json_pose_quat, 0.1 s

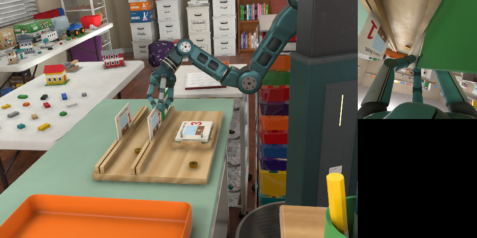R 115 507 877, -67 31 -67, -52 -85 13, 3, tips 0 -13 153, 7 4 153, -8 5 154. Base. Camera -1093 686 1340, 90 -18 -39, -23 -97 -8
{"arm": {"position": [0.115, 0.507, 0.877], "rotation": [0.054, -0.872, 0.272, 0.403], "gripper": 0.003, "thumb": [0.000, -0.013, 0.153], "index": [0.007, 0.004, 0.153], "middle": [-0.008, 0.005, 0.154]}, "base": [0.000, 0.000, 0.000]}

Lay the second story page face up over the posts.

{"arm": {"position": [0.119, 0.505, 0.876], "gripper": 0.000, "thumb": [0.000, -0.008, 0.151], "index": [0.006, 0.004, 0.152], "middle": [-0.004, 0.002, 0.151]}}
